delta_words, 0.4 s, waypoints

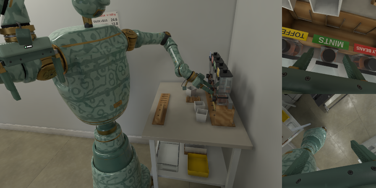R -290 154 411, 0 100 0, -61 0 -79, 110. L 381 469 915, 79 58 -22, 27 0 96, 76. Base. Camera 610, -5 45 89, 99 10 0

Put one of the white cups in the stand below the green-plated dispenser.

R right 0 L left 11 up 7 away 3 tipaway 0 B500500500
